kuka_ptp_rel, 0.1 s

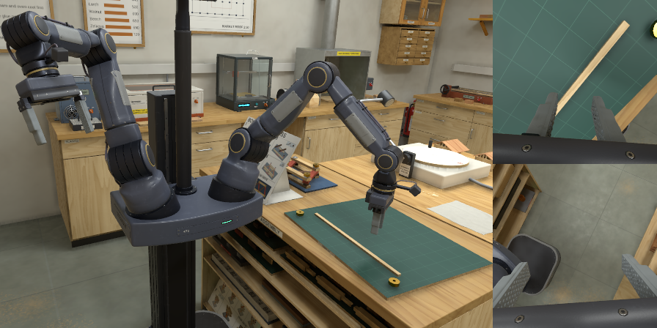R joints 25 -25 -7 95 2 89 -66, 256 -390 440, 35 20 -91, 50 -86 0, 110. L joints 12 34 -21 90 -8 48 1, 456 434 108, 0 0 -100, 44 -90 0, 40. Torso joints 587. Base. Camera 1159 -488 675, -80 50 -33, 51 86 4

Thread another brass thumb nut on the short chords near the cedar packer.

L: PTP_REL {A1 -1.67, A2 3.02, A3 0.25, A4 -4.46, A5 0.52, A6 2.29, A7 2.93}
